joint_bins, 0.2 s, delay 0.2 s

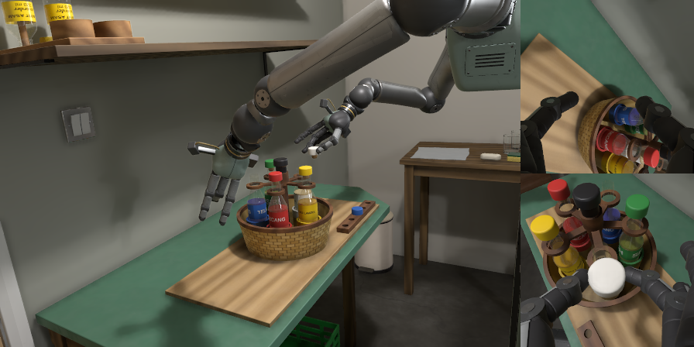R joints 21 36 -39 121 -45 -35 148, 511 3 283, 49 65 -59, 80 -60 0, 30, tips 0 -25 144, 23 77 145, 0 22 146, -23 77 145. L joints 97 82 -123 97 -15 11 -132, 613 437 302, 67 -38 -64, 23 -71 66, 58, tips 0 38 145, 23 -101 131, 0 -37 147, -23 -102 129. Torso joints 919. Camera 106 1218 564, 43 -86 -26, -90 -42 -9

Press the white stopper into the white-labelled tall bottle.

132 119 124 119 130 125 124 31 128 128 128 128 128 128 128 128 128 128 128 128 128 128 128 128 128 128 128 118 128 128 128 128 128 128 128 128 128 128 128 128 128
